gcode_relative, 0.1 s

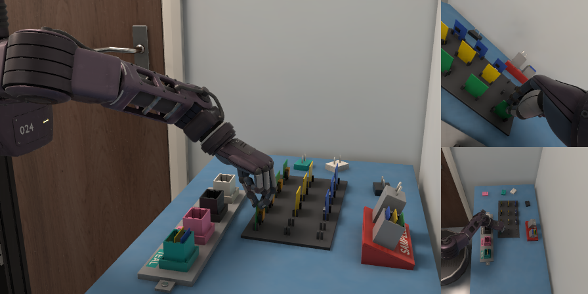R 601 -53 55, 14 -1 -99, 99 -4 14, 0, tips 13 32 105, 20 43 106, 5 44 106, -8 34 55, -18 33 50. Base. Camera 772 -839 400, -28 91 -29, 96 29 -2

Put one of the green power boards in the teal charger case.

G91 G1 X0.3 Y0.0 Z0.8
M100 (thumb) 2.5 12.5 -12.0
M100 (index) -2.0 -7.2 -5.0
M100 (middle) -0.9 -6.9 -5.8
M100 (ring) 0.0 0.0 -1.1
